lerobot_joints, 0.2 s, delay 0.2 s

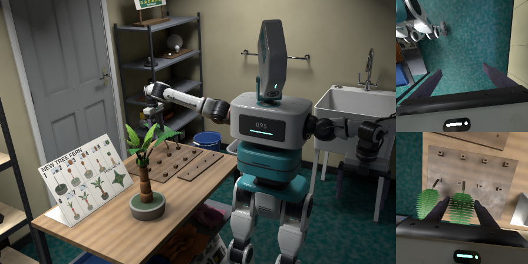R joints 141 68 68 67 -122 -77 -43, -85 -728 159, 0 10 -99, 100 -1 0, 78. L joints 25 105 -8 119 111 -99 26, 308 429 288, 0 0 -100, 0 100 0, 128. Torso joints 389. Base. Camera 1530 530 1069, -78 -47 -41, -50 86 -4
{"right_j1.pos": 141.2, "right_j2.pos": 68.0, "right_j3.pos": 68.4, "right_j4.pos": 67.2, "right_j5.pos": -121.8, "right_j6.pos": -76.9, "right_j7.pos": -42.7, "right_grip.pos": 61, "left_j1.pos": 25.4, "left_j2.pos": 105.2, "left_j3.pos": -8.0, "left_j4.pos": 118.7, "left_j5.pos": 110.9, "left_j6.pos": -98.8, "left_j7.pos": 25.9, "left_grip.pos": 100, "t1.pos": 389.4, "forward.pos": 0.0, "left.pos": 0.0, "turn_left.pos": 0.0}

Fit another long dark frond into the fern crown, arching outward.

{"right_j1.pos": 140.4, "right_j2.pos": 65.9, "right_j3.pos": 70.1, "right_j4.pos": 69.4, "right_j5.pos": -122.8, "right_j6.pos": -76.6, "right_j7.pos": -42.6, "right_grip.pos": 53, "left_j1.pos": 25.4, "left_j2.pos": 105.1, "left_j3.pos": -8.0, "left_j4.pos": 118.6, "left_j5.pos": 110.9, "left_j6.pos": -98.8, "left_j7.pos": 25.9, "left_grip.pos": 100, "t1.pos": 389.4, "forward.pos": 0.0, "left.pos": 0.0, "turn_left.pos": 0.0}
